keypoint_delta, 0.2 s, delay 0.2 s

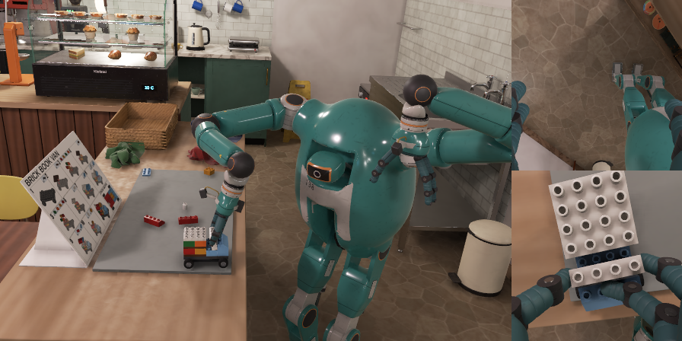R -85 712 1184, -30 96 0, 7 2 100, 39, tips 0 -29 144, 12 45 146, -12 11 140. L 373 467 1038, 0 100 0, -72 0 69, 126, tips 0 75 145, 12 -74 147, -12 -74 147. Base. Camera 807, 2 39 92, 100 -5 0

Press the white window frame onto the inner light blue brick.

R516519501475490518474489488t500523493i500466494m500501501 L499500499 B500500500
